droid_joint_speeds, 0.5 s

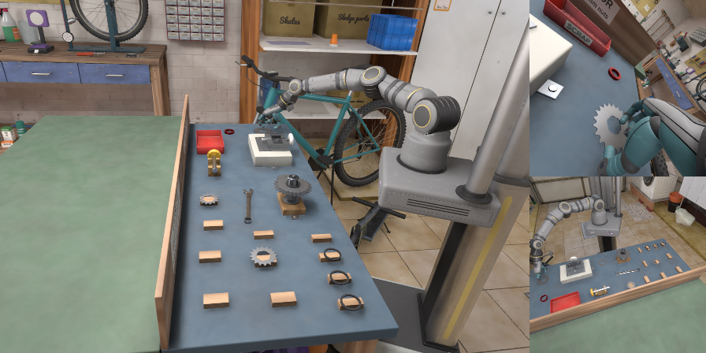R joints 51 79 51 46 -38 37 -25, 631 -280 816, 0 0 -100, 100 0 0, 25, tips 14 13 91, 13 65 92, 6 36 62. Torso joints 532. Base. Camera 278 1112 1377, 22 -85 -48, -96 -28 6

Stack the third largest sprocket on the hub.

[-0.01, 0.06, -0.02, -0.03, 0.00, -0.04, -0.02, 0.77, 0.000, 0.001, 0.000, 0.001, 0.000, 0.000, -0.002, -0.002, 0.001, 0.000, 0.000, 0.000, 0.000]
